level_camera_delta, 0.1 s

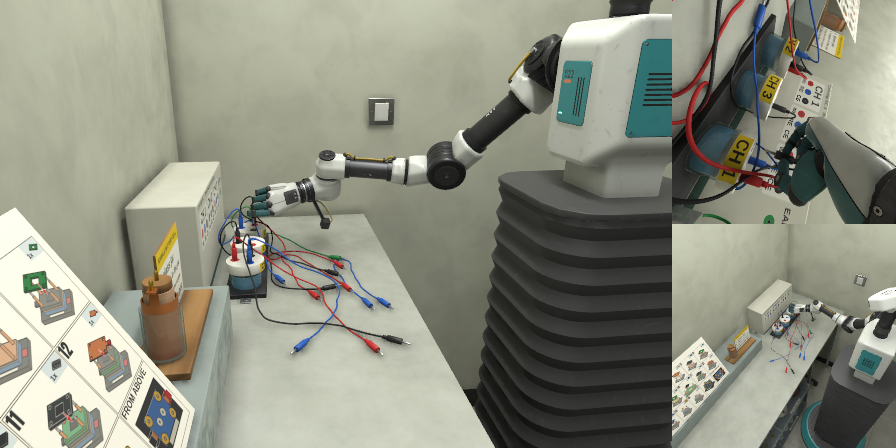R -230 387 1222, -94 27 22, -25 -9 -96, 0, tips 18 37 106, 18 58 108, 7 45 63, -10 43 56, -22 42 51. Base. Camera 512, 0 33 95, 100 0 0

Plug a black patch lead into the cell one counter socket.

R500504501501500500500t501511495i502489493m500500500r500500500l500500500
